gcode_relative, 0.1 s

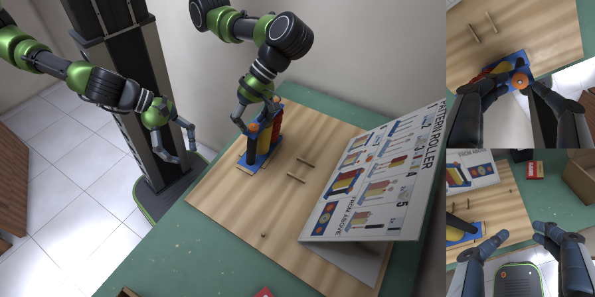R 357 -101 170, 71 0 -70, 0 -100 0, 38, tips 0 -28 146, 12 27 147, -12 27 146. L 425 86 192, 0 0 -100, -32 -95 0, 38, tips 0 28 145, 12 -27 147, -12 -27 147. Base. Camera 737 -283 687, -48 40 -78, 67 74 -4

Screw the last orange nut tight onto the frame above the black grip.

T1 G91 G1 X0.0 Y0.0 Z0.0 A0.0 B0.0 C0.0 S37.7
T2 G91 G1 X-0.6 Y0.3 Z6.0 A0.0 B0.1 C3.5 S37.8
